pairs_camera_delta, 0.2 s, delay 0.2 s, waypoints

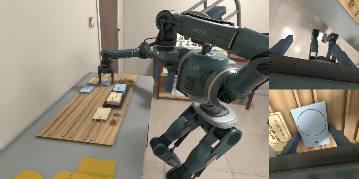R -215 -63 1346, -2 90 43, 99 7 -9, 84. L 100 -29 645, -2 90 43, -27 -42 86, 110. Base. Camera 560, 2 -90 -43

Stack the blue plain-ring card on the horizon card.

R: position x=+0 y=+0 z=+0 rotation rx=+0.0 ry=-0.5 rz=-0.2 grip=-20 | base forward=+0 left=+0 turn_left=+0.0
